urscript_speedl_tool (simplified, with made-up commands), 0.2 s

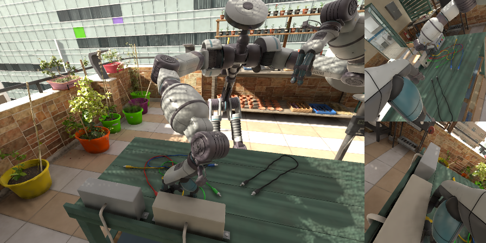R -26 515 386, 11 99 -7, -92 13 36, 9, tips 23 38 132, 26 79 135, 9 54 84. L 489 176 690, 1 100 1, 76 -1 64, 119, tips 22 14 152, 30 -130 154, 6 -130 154. Base. Camera 568, -2 47 88, 100 4 0

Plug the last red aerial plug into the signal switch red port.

right: speedl(in_tool([-0.029, -0.005, -0.135, -0.02, -0.02, -0.15]), a=5)
right: rq_move(236)
right: set_thumb([0.005, 0.002, 0.003])
right: set_index([0.000, 0.000, 0.000])
right: set_middle([0.000, -0.001, 0.021])
left: speedl(in_tool([0.000, 0.000, 0.000, 0.00, 0.00, 0.00]), a=5)
left: rq_move(0)
left: set_thumb([0.000, 0.000, 0.000])
left: set_index([0.000, 0.000, 0.000])
left: set_middle([0.000, 0.000, 0.000])
set_base([0.000, 0.000, 0.00])
